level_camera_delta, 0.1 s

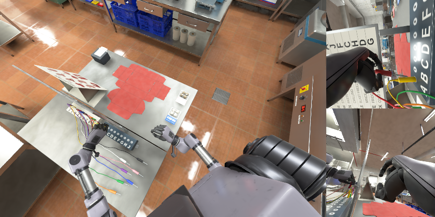R -69 686 107, -93 28 25, -16 -89 42, 8, tips 15 30 108, 22 63 109, 5 43 74, -11 40 66, -27 38 60. L -409 710 161, -34 42 84, -83 29 -48, 0, tips 11 -36 107, 22 -55 109, 5 -45 62, -12 -43 56, -28 -40 50. Base. Head -34 69. Camera 861, 0 93 36, 100 0 0

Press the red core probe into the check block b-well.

R500500500500500500501t500500500i500500500m500500500r500501500l500501499 L500508503500500500500t508490496i499510494m500500499r500499499l500499499 B500500500
